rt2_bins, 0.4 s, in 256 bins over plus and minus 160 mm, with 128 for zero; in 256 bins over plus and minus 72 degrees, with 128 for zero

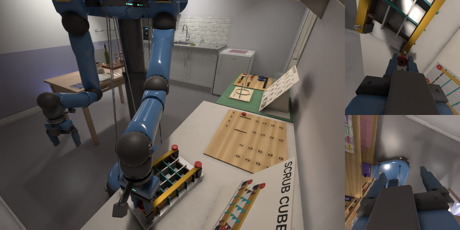R 396 -237 880, 0 0 -100, 0 -100 0, 94. L 703 187 929, 0 0 -100, 42 91 0, 28. Base. Camera 959 274 1400, -85 -1 -53, -2 100 1

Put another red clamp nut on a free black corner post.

0 128 128 128 128 128 128 0 127 131 128 128 128 128 254 128 128 128
